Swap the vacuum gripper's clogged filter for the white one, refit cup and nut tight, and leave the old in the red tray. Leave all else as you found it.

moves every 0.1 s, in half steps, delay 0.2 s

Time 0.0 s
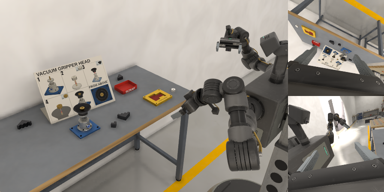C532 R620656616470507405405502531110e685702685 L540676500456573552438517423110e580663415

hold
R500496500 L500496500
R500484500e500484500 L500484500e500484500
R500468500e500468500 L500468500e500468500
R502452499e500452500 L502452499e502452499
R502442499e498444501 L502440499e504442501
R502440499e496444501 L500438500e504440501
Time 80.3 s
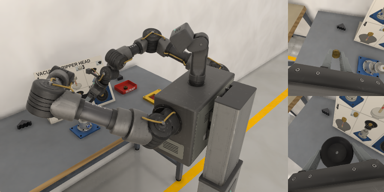C532 R422701556436576507511500599091e510633593 L382692515444576533567518572022e422620434

R496530495501494502500
R500530500
R501520502
hold
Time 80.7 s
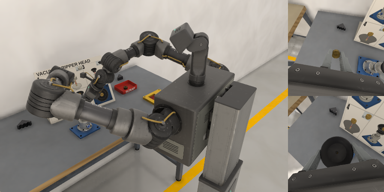C532 R417704551435576502504500600091e507635588 L382692515444576533567518572022e422620434

hold
R502500499
hold
hold
R502502499
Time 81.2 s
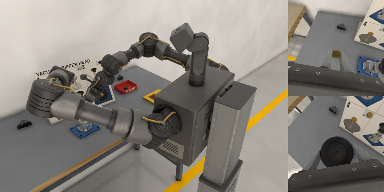C532 R417706551435576502503500600091e506637589 L382692515444576533567518572022e422620434

R502504499
R502508499
R501508502
R501510502
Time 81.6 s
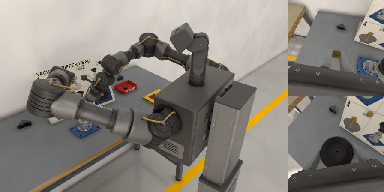C532 R417707551435576502504500600091e506637589 L382692515444576533567518572022e422620434

R500510500
R500508500
hold
hold
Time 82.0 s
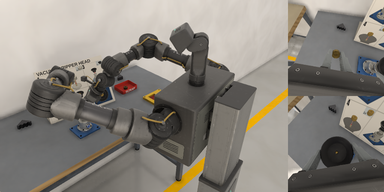C532 R417709551435576502503500600091e506638589 L382692515444576533567518572022e422620434

hold
hold
hold
R503500501
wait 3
R502508499
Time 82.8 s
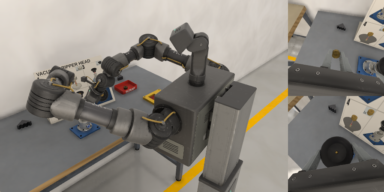C532 R417709551435576502504500600091e506639589 L382692515444576533567518572022e422620434

R502516499500500500519
R500516500
R500508500
hold
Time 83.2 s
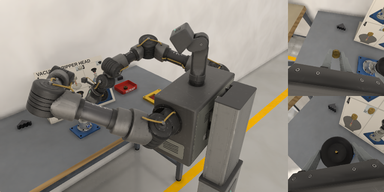C532 R417711551435576502503500600099e506640590 L382692515444576533567518572022e422620434

hold
hold
R500478500
R503456503 L503500503
R522438516500508500500 L517500515496498493500
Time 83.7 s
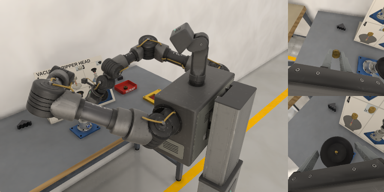C532 R417711551435576502503500600110e506640590 L382692515444576533567518572022e422620434

R548442533499516498500 L536502533493498483500
R571452553499518496500 L557502555488496475500
R586464567499516496500 L574504573484494469500e518474603
R596474572499512498500e565462565 L584504585483494466500e525474620
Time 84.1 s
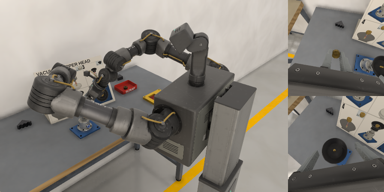C532 R423701554435576506510500600110e509634592 L386693518449581530567516572022e423619438

R601480573499512498500 L589504587483494466500e530482621
R601482573499512498500 L590506587483494467500e534492619
R598484572499514496500 L587508584483496467500e537500618
R596484570501516496500 L582514579483494466500e541510617
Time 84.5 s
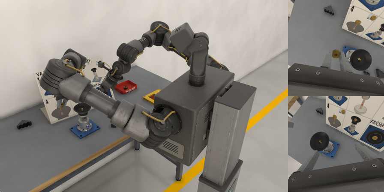C532 R440696568437577511518501598110e520627603 L401693534467592519567509573022e427615459

R590486566501514496500 L571518566481494466500
R573490552501512497500 L554522546481494466500
R551494536499508498500 L536522526485496471500e533520571
R527496519 L516522510490496480500e522512543
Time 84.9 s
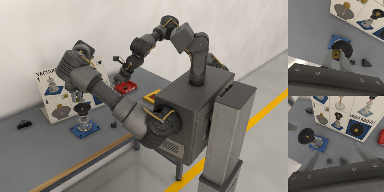C532 R458693580439578517527500596110e533622613 L416696548488599507566503575022e434616481

R511498507 L504522501494498489500e511508522
L499516498e502506506
hold
hold
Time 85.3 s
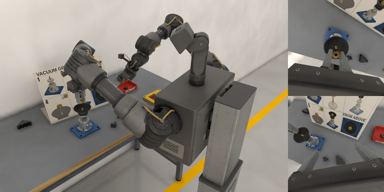C532 R463692584440578518529500596110e539621617 L419700550500600500564500577022e439619491

hold
hold
hold
R499500498
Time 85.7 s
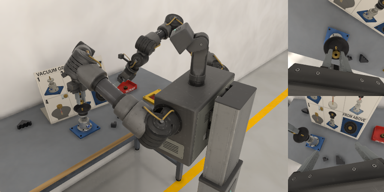C532 R463692584440578518529500596110e539621617 L419701550500600500564500576022e439619492

hold
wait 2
L502514499
L502528499
L502538499
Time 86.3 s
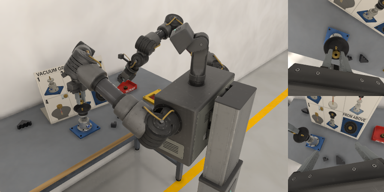C532 R463692584440578518529500596110e539621617 L419701550500600500564500576022e439619492

L500534500
L502526499
L502518499
L502514499
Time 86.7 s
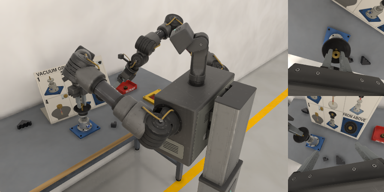C532 R462692584440578518529500596110e539621617 L419707550500600500564500576022e437623492

L500514500
L500510500
hold
hold
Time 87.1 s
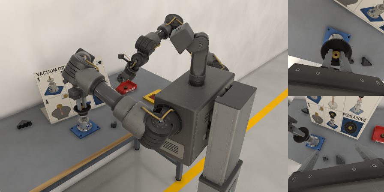C532 R463692584440578518529500596110e539621617 L419710550500600500564500576022e436625492

L499504498500546500500
L499504498500592500500e511480501
L499504498500624500500
L499504498500628500500e507488502
L499504498500630500500e501498502
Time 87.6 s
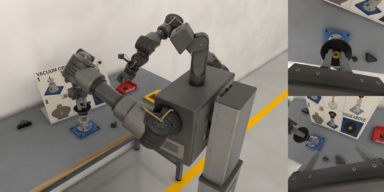C532 R463692584440578518529500596110e539621617 L419710550500600500582500557022e437624492

L499504498500630500500e498502501
L499504498500630500500e498504501
L497504499500630500500
L497504499501630502500e499502503
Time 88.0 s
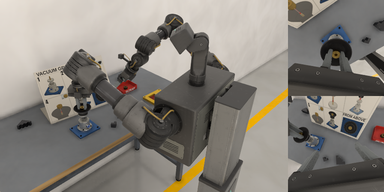C532 R463692584440578518529500596110e539621617 L420710550500600500598500479022e438622492

L497504499501630502500e498502501
L497504499501630502500e498502501
L497504499500630500500e500502500
L498504501501630502500e498504501
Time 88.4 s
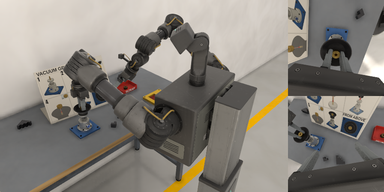C532 R463692584440578518529500596110e539621617 L420710550500600500550500414022e438622492

L498504501501630502500e496506501
L498504501500630500500e498504501
L498504501500630500500e501502502
L498504501500630500500e500502500
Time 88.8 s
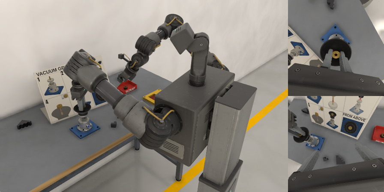C532 R463692584440578518529500596110e539621617 L420710550500600500470500405022e438622492

L498504501500630500500
L498504501500628500500e500498500
L498504501500630500500e498502501
L500504500500630500500e496506499
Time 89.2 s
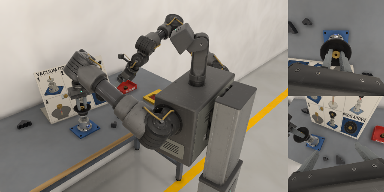C532 R463692584440578518529500596110e539621617 L420710550500600500409500458022e438622492

L501504502500630500500e499502498
L501504502500628500500e500502500
L501504502500628500500e498504501
R500500500 L500504500500628500500
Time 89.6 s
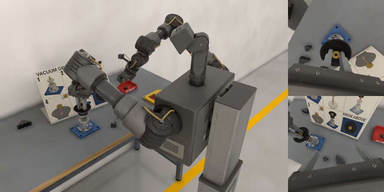C532 R463692584440578518529500596110e539621617 L420710550500600500408500540022e438622492

L500504500500622500500
L500504500500584500500
L500504500500540500500
hold
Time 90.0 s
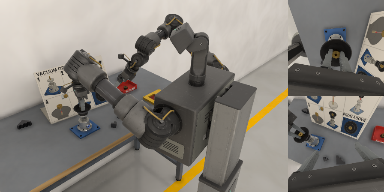C532 R463692583440578518529500596110e539621617 L419710550500600500465500594022e439620492

hold
L502504499500502500515
L502504499500502500509
hold
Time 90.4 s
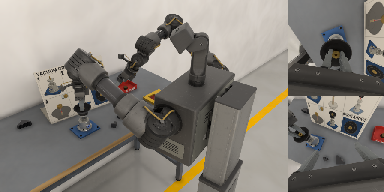C532 R463692583440578518529500596110e539621617 L419710550500600500482500598022e440619493

hold
L500498500500492500504
L500498500500452500500
L500500500500408500500
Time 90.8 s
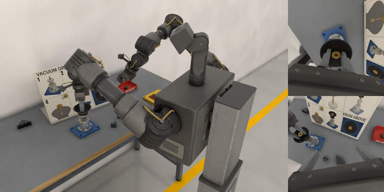C532 R463692584440578518529500596110e539621617 L420711550500600500483500599031e439619492

L500500500500380500500
L498500501500374500500
L500500500500372500500
L500500500500370500500
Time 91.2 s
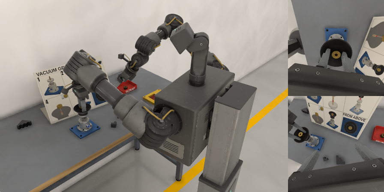C532 R463692584440578518529500596110e539621617 L420711550500600500439500579035e438622492

L500498500500370500500e493516498
L500500500500372500500e499502498
L500498500500370500500e502494499
L502498499500372500500e500498500
